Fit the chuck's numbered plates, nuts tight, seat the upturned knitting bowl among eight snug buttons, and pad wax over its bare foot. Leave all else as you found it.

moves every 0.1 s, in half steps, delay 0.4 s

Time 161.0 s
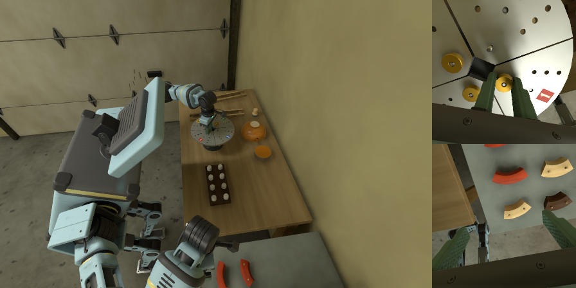C548 R490690298500600500515500401110e445664242 L487712464499600500457500410023e425674508

L502500500498410500500
L500500502500388500500
L500500502500384502500e498494500
L500500500500384502500
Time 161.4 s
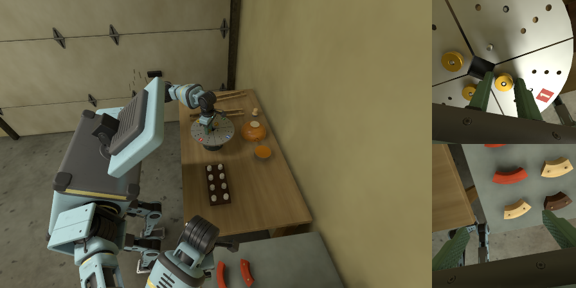C548 R489690298500600500515500401110e445664242 L487712464499600500462500407032e425674508

L500500498500384500500
L498504500502384500500
L500498500500384500500e500492500
L500500500500384502500
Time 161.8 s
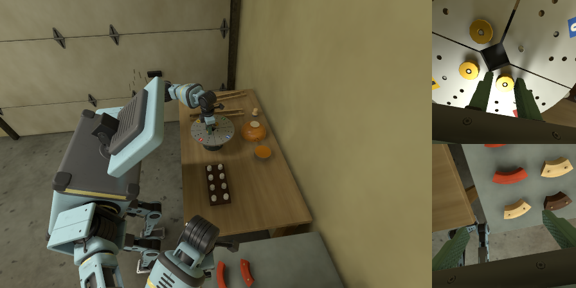C548 R490690298500600500515500401110e445664242 L487711464499600499542500409032e425673508

L500498500500384502500
L502500500500384500500
L500500500500384500500e500494500
L500500500500384500500
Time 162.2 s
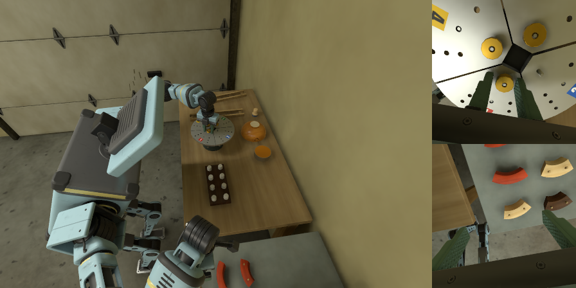C548 R489691298500600500515500401110e445663242 L487712464499600499596500473032e425672508

L500498500500384500500
L500500500500384502500e502494498
L500502500500384502500
L500500500500384500500
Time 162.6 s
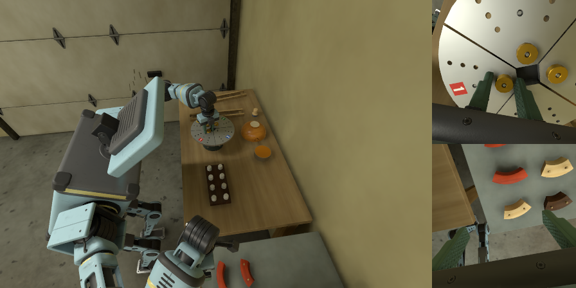C548 R489691298500600500515500401110e445664242 L487712464499600499583501556032e425672508

L500500500500386500500e500496500
L500500500500384502500
L500500500500390502467
L500500500500430500500e500496500
